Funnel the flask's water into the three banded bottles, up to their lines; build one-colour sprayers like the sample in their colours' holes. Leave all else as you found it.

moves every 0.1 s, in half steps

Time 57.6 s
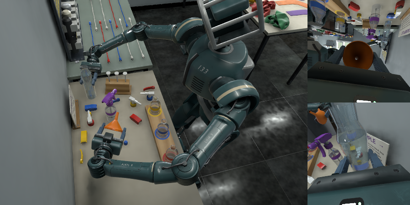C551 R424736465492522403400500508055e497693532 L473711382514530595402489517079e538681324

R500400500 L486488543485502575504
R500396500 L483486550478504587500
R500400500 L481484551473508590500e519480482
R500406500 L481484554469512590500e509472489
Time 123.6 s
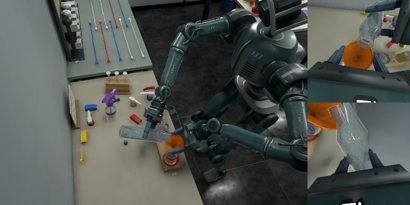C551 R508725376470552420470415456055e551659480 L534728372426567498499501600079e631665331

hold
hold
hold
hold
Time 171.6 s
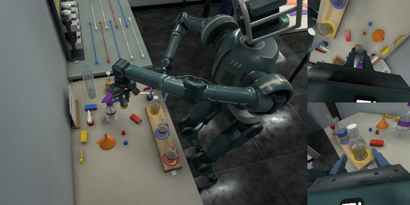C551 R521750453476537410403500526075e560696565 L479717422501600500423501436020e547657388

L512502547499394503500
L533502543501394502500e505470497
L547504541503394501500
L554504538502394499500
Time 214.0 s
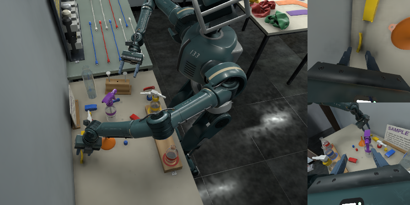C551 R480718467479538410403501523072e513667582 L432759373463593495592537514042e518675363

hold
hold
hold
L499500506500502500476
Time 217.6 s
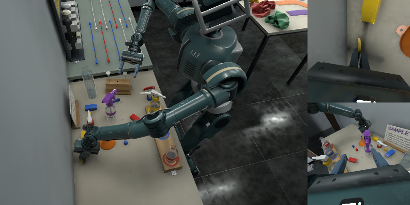C551 R480718467479538410403501523072e513667582 L429770374463593496592538511007e516686370

hold
hold
hold
hold
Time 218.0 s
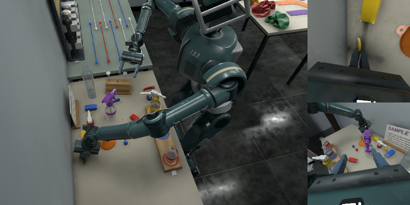C551 R480718467479538410403501523072e513667582 L429770374463593496592538511006e516686371

hold
hold
hold
hold
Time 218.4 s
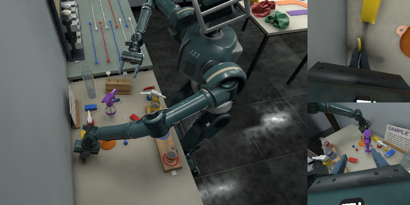C551 R480718467479538410403501523072e513667582 L429770374463593496592538511006e516686371

hold
hold
hold
hold
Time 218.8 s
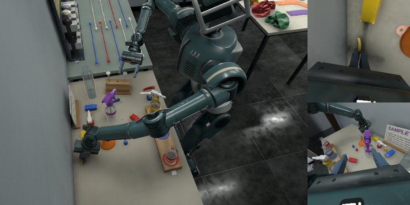C551 R480718467479538410403501523072e513667582 L429770374463593496592538511006e516686371

hold
hold
hold
R506496491504490509468 L500482500
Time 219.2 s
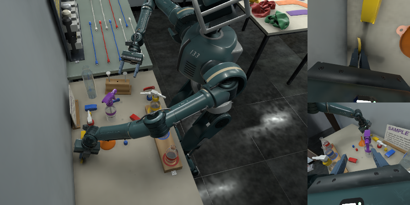C551 R480718467479538410403500523072e513667582 L429770374463593496592538511006e516686371

R514490478508478523500 L499466498
R525482462513462544500 L499458498
R538476448517446561500 L500464500
R543474442518436570500 L500476500
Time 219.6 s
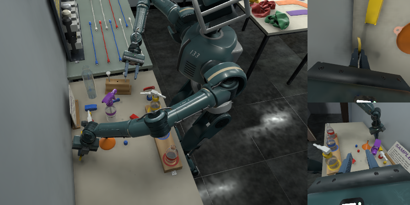C551 R487714458494542410407464490040e505660576 L428762374462593496592538511006e516680367

R546474443516432574500
R549478448511428574500
R550482452508428574500
R549486455506428570500
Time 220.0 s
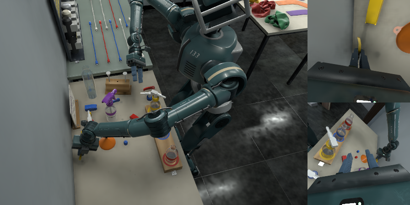C551 R497710447515551416457427448040e494649563 L428762374463593496592538511006e516679367

R550490459505426569500
R548494468502424568500
R544498473501422567500
R542502479500422565500
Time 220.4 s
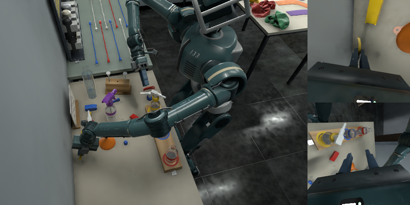C551 R507709441531565430530424443040e488643550 L429762374463593496592538511006e516679367

R539504483502422564500
R535506488502422561500
R532508493503420558500
R528512498504418557500
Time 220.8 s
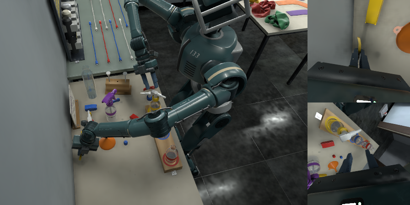C551 R515711439534580451585451478040e484638537 L429762374463593496592538511006e516680367

R521514503505416554500
R516514506507416553500
R508516509509418549500
R503518512513418549500e506472433
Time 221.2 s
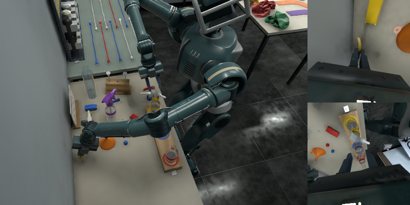C551 R517714440525592471595483528040e483635523 L429762374463593496592538511006e516680367

R500520514517418547500e511472430
R497520514519418540500e511478430
R496518515522424533500e512484435
R496512512518442524500
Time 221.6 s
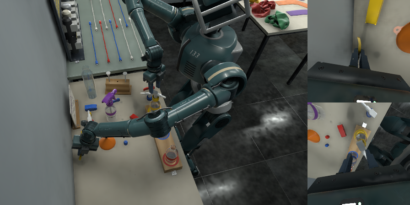C551 R517718444504600496560501580040e485630509 L428762374463593496592538511006e516679367

R497508507514462514500
R498504504507482507500
hold
hold
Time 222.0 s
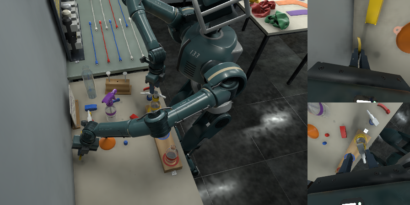C551 R516719445500600500549500587040e486629504 L428762374463593496592538511006e516679367

hold
hold
hold
R502500499
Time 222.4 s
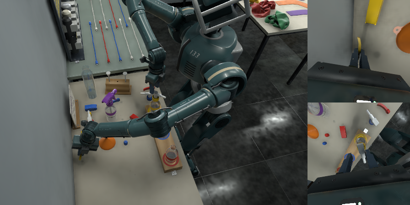C551 R516719445500600500550500587040e486629504 L429762374463593496592538511006e516679367

hold
R502500499
hold
hold
